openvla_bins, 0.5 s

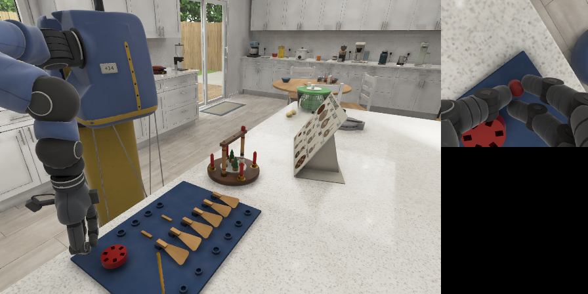R -332 237 617, -6 88 47, -30 -46 84, 2, tips 0 -14 175, 15 17 179, -15 2 174. Base. Camera 530, 0 -91 -42

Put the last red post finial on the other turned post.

154 98 145 130 116 124 0 128 128 128 128 128 128 128 128 128 128 128 128
